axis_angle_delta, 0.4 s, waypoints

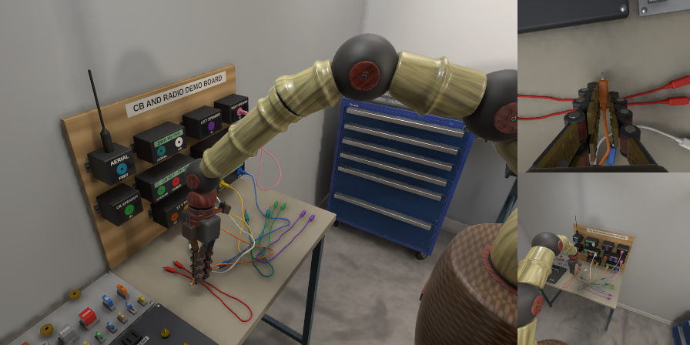R 674 357 59, -2 17 -98, 100 2 -2, 10. Camera 158 736 743, 55 -66 -52, -77 -64 1

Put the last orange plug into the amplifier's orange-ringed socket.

position: 1.4 -10.8 9.0; rotation: -0.09 -0.01 -1.00 27.8; gripper: 0.0
